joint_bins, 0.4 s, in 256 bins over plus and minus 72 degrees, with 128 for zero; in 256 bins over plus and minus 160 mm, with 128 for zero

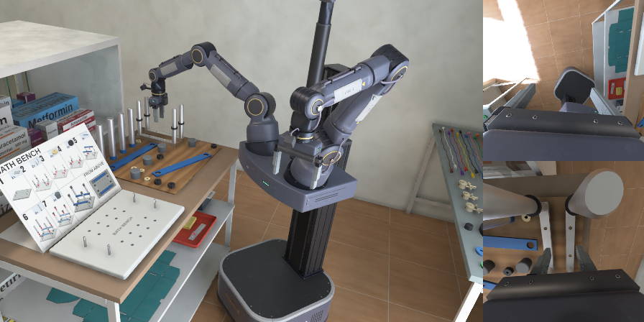R joints 53 45 -16 57 3 61 -16, 325 -707 837, 0 1 -100, -74 -68 0, 50. L joints -9 -11 -19 112 -24 76 21, 300 345 1065, 0 0 -100, 43 -90 0, 110. Torso joints 503. Base. Camera 955 1071 1618, -48 -74 -47, -86 50 8

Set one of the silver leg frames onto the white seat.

133 137 128 115 131 133 130 115 128 128 128 128 128 128 128 255 128 128 128 128
